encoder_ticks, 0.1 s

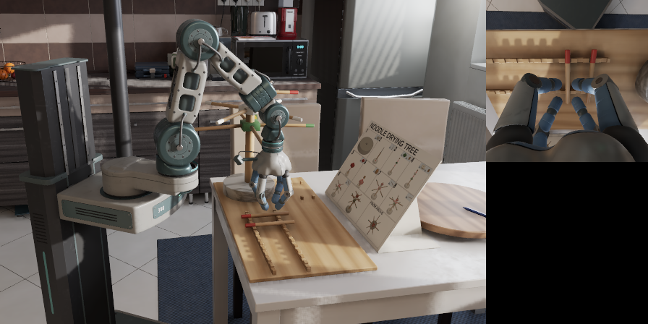R joints 1 -37 6 136 -1 39 -41, 428 154 851, 0 0 -100, 22 98 0, 33, tips 0 -26 157, 26 0 158, 0 26 157, -26 0 158. Torso joints 539. Base. Camera 816 -1086 1439, -34 88 -34, 93 36 1
2064,1623,2114,3596,2041,2489,1583,33,0,-26,157,26,0,158,0,26,157,-26,0,158,539,0,0,2048

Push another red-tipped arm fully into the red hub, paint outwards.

2059,1622,2125,3598,2044,2474,1586,33,0,-26,157,26,0,158,0,26,157,-26,0,158,539,0,0,2048
